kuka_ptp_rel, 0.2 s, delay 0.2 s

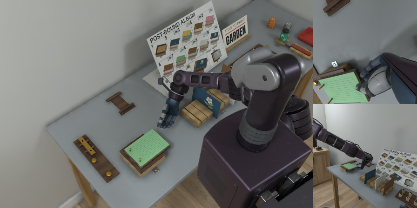R joints 56 25 -81 49 114 -70 62, 484 -51 872, -50 83 -23, 24 -12 -96, 15, tips 13 26 105, 17 53 105, 3 53 105, -11 53 102, -23 55 92. Torso joints 770. Base. Camera -155 359 1895, 55 -34 -77, -53 -85 0

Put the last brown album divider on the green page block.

PTP_REL {A1 0.03, A2 6.01, A3 -0.38, A4 10.35, A5 -4.07, A6 9.49, A7 4.24}
GRIP(14.6)
